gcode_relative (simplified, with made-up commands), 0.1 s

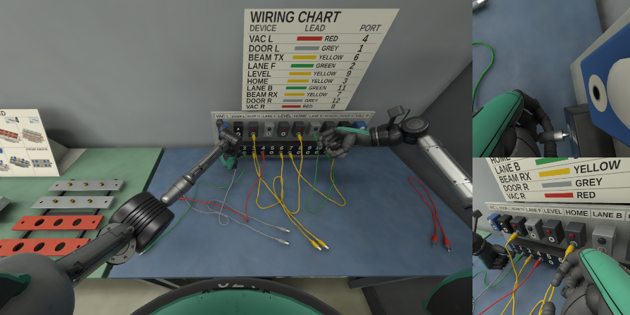R 483 -295 222, -22 72 -66, 97 25 -6, 12, tips 17 28 106, 17 66 108, 6 44 74, -10 41 66, -21 39 59. L 603 -8 62, 51 -55 -66, 13 -71 69, 1, tips 15 -35 106, 19 -57 108, 7 -45 63, -10 -43 56, -22 -42 51. Base. Head 0 45. Camera 88 0 596, 70 0 -72, 0 -100 0

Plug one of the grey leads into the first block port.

T1 G91 G1 X0.0 Y0.0 Z0.0 A0.0 B0.0 C0.0 S12.2
T2 G91 G1 X-3.0 Y0.1 Z-0.1 A0.0 B0.0 C0.0 S0.0
